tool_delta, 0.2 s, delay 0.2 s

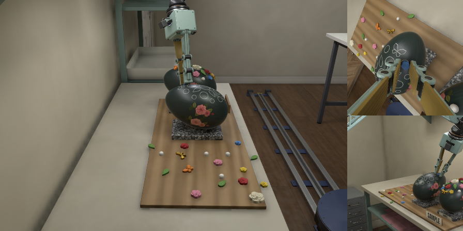R 43 370 1112, 11 89 -44, -38 44 81, 23. Base. Camera 1446, 0 43 90, 100 1 0

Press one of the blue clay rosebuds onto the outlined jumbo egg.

R500500498 B500500500
